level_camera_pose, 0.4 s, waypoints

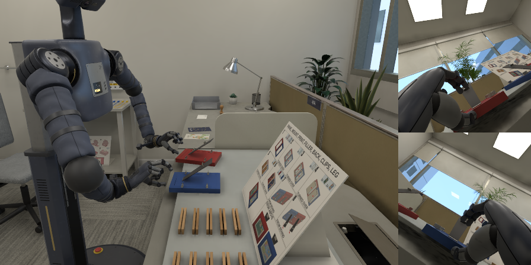R -131 468 981, 88 38 29, 36 -92 13, 51, tips 15 13 125, 23 81 125, 6 78 126, -10 40 66, -22 39 60. L -108 468 1296, 71 38 -59, -30 92 25, 46, tips 15 -19 124, 24 -83 125, 6 -78 125, -10 -40 66, -21 -39 59. Base. Camera 541, 0 29 96, 100 1 0
R467617495588538529536408513051t500500500i500500500m500500500r500500500l500500500 L473617574571538441470592525046t500500500i500500500m500500500r500500500l500500500 B500500500

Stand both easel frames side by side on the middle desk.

R466624495588535533532406513040t500507500i500494500m500494499r500499499 L472623575570535437475594524038t500499500i500507500m500504500r500499500l500500501
